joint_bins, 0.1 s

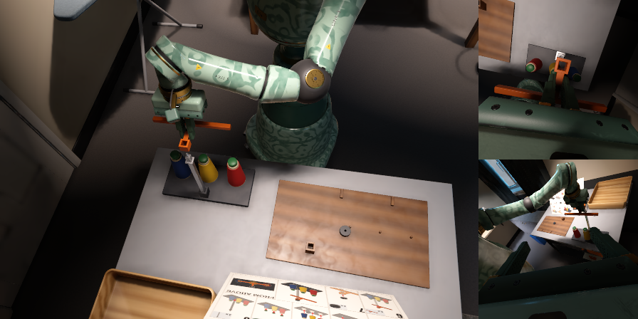R joints 60 47 -37 119 -92 74 -30, 401 -73 516, 7 91 -40, 96 -18 -23, 110. L joints 60 30 -49 87 101 -140 -44, 537 247 290, 14 16 -98, 71 -70 -1, 11. Torso joints 464. Base. Camera 639 762 1020, -19 -45 -87, -83 55 -10

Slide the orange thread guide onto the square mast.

128 128 128 128 128 128 128 255 127 128 129 126 125 130 124 0 128 128 128 128
